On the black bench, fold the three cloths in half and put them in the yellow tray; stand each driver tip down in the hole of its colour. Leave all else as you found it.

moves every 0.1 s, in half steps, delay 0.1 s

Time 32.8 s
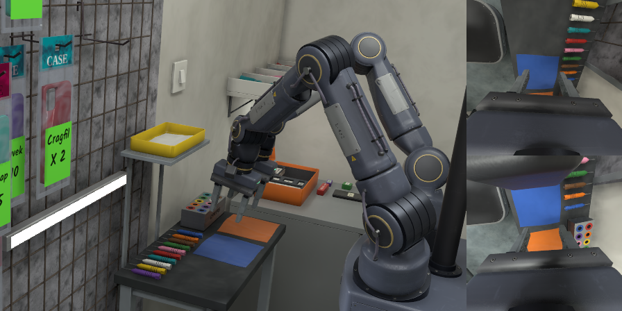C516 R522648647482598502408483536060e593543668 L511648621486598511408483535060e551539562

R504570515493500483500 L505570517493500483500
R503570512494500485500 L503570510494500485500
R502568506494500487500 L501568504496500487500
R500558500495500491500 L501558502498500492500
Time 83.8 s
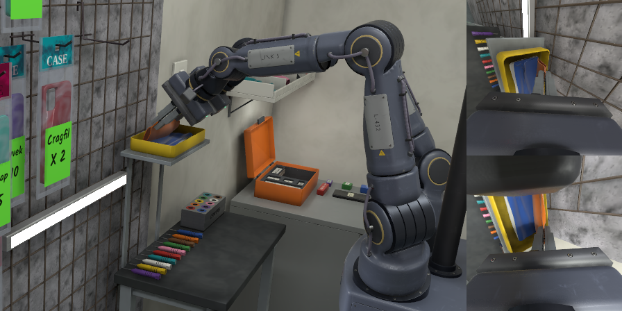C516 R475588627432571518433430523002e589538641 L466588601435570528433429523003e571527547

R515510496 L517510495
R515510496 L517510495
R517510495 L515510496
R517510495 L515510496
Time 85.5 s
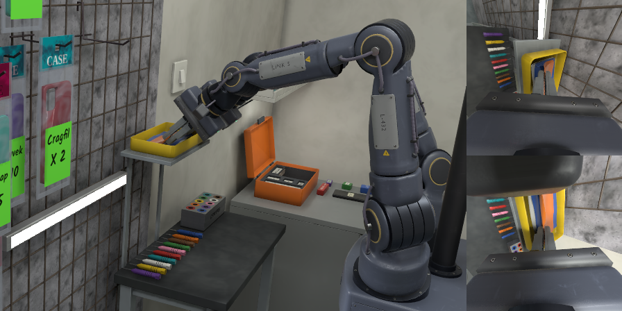C516 R482595624432571518433430523002e594535640 L473595599435570528433429523003e575526544

R510492497 L506496498
R508494498 L506496498
R508494498 L506496498
hold
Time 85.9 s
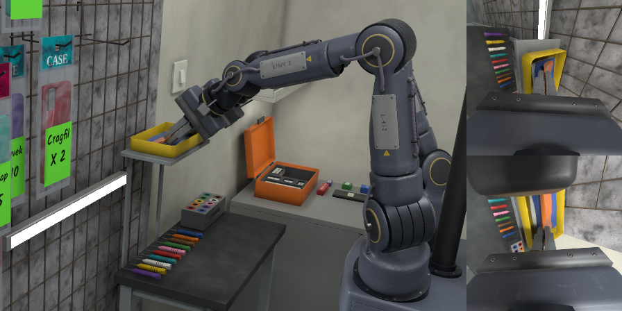C516 R484594624432571518433430523002e595534640 L474595598435570528433429523003e575526543

hold
hold
R501496502 L501494502
R497492503 L499488502
R493488504 L496484501
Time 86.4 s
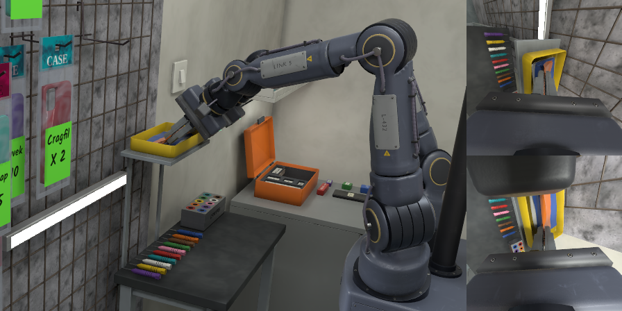C516 R484594624432571518433430523002e595534640 L474594598435570528433429523003e575526543

R491484505 L494482502
R489482505 L493480504
R489482505 L491480505
R487482506 L489478505
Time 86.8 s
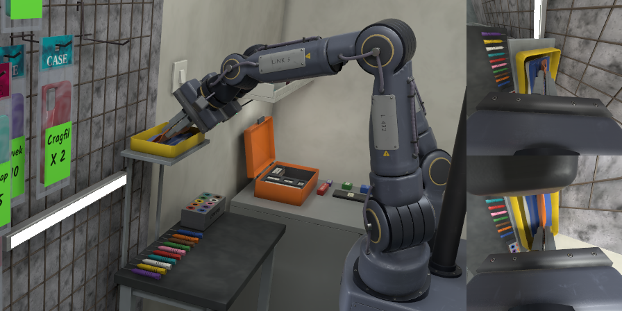C516 R482591624432571518433430523002e594535641 L472591599435570528433429523003e575526543

R485482506 L487480506
R483482507 L485482506
R484484509 L485484506
R483486507 L483486507
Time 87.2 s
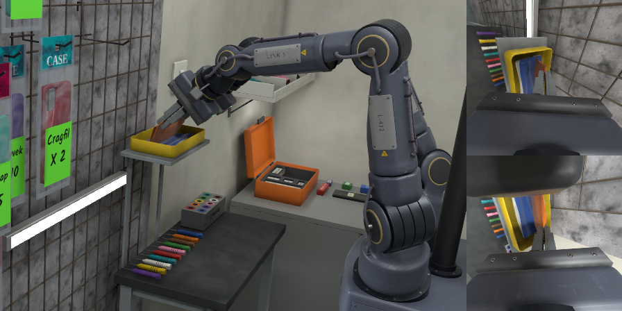C516 R478587626432571518433430523002e591536641 L469587600435570528433429523003e573527544

R483488507 L481488507
R481492507 L481490507
R481494507 L481494507e486506523
R480494510 L479496508
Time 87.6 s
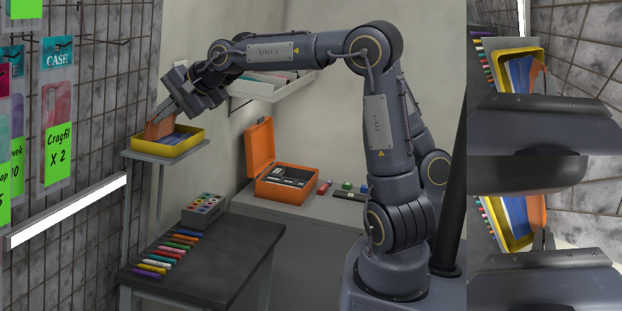C516 R473585627432571518432430523002e588538641 L464585602435570528433429523003e570528547

R482498509 L482498509
R483502507 L485502506
R489504505 L489504505
R495506504 L493504504
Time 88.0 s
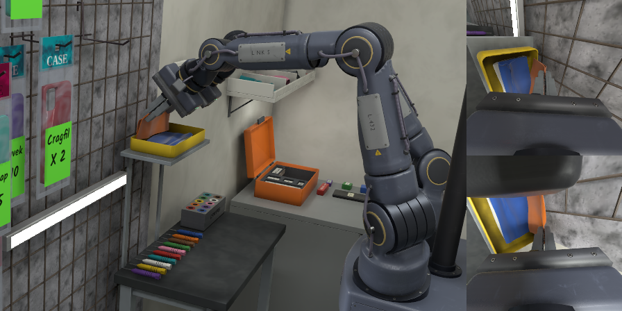C516 R469585629432571518433430523002e584541640 L460585603435571528433429523003e567529551

R497504503 L497504503
L500502500
hold
hold
